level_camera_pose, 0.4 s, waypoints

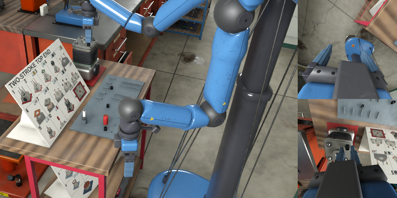R -232 744 1512, -3 100 1, 6 1 -100, 21. L -3 835 799, 0 100 0, -13 0 99, 94. Base. Camera 1775, 5 58 81, 100 -8 0
R442686628497600501506501400021 L499709450500600500487500599094 B500500500

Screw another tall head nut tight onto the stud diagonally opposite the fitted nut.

R450688621489599503569510429021
